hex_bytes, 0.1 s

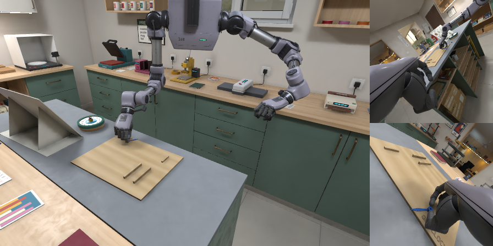R -279 563 883, -1 99 -10, -10 -10 -99, 4, tips 16 33 109, 22 60 110, 5 44 74, -11 40 66, -27 38 59. L 377 430 886, -32 94 -9, 91 34 26, 10, tips 15 -29 108, 22 -64 109, 5 -44 74, -11 -40 66, -27 -38 59. Base. Camera 1453, 1 46 89, 100 -2 0

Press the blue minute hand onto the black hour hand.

800800800800800800FC88008008007FF7F3800800800800800800800800800800800800800800800800E5A800800800800800800800800800800800800800800800800800800
